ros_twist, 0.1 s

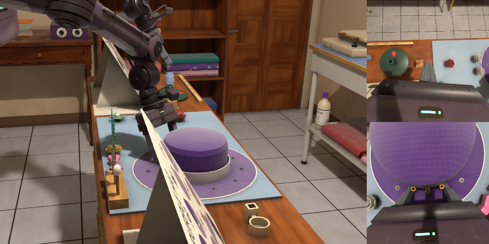R 557 -107 31, 30 -24 -92, -62 -78 0, 77. L 547 292 182, 50 5 -87, 9 -100 0, 0. Base. Camera 587 -1229 546, 1 93 -36, 100 0 2

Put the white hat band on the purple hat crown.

right_twist: {linear: {x: -0.004, y: 0.006, z: -0.004}, angular: {x: 0.00, y: 0.00, z: 0.00}}
right_gripper: {position: 0.089}
left_twist: {linear: {x: 0.000, y: 0.000, z: 0.000}, angular: {x: 0.00, y: 0.00, z: 0.00}}
left_gripper: {position: 0.001}
cmd_vel: {linear: {x: 0.000, y: 0.000}, angular: {z: 0.00}}
